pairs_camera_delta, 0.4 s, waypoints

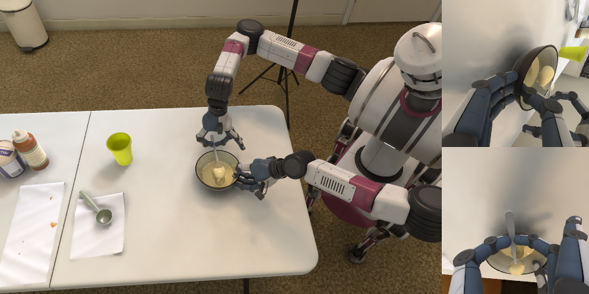R -19 -4 1122, -6 73 68, 98 -9 18, 3, tips 0 -16 128, 23 91 138, 0 5 131, -23 90 138. L 60 99 1073, -67 22 71, -65 -64 -41, 2, tips 0 12 145, 23 -5 145, 0 -8 146, -23 -6 146. Camera 967, 2 -61 -79

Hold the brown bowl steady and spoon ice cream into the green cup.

R: position x=+0 y=-5 z=+1 rotation rx=-6.1 ry=+1.0 rz=-0.9 grip=-3 thumb thumb_x=+0 thumb_y=+4 thumb_z=-3 index index_x=+0 index_y=+5 index_z=-4 middle middle_x=+0 middle_y=-5 middle_z=-3 ring ring_x=+0 ring_y=+0 ring_z=+1 | L: position x=+0 y=+0 z=-1 rotation rx=+0.1 ry=-0.2 rz=+0.2 grip=-2 thumb thumb_x=+0 thumb_y=-13 thumb_z=-6 index index_x=+0 index_y=+5 index_z=-2 middle middle_x=+0 middle_y=+12 middle_z=-6 ring ring_x=+0 ring_y=+5 ring_z=-2
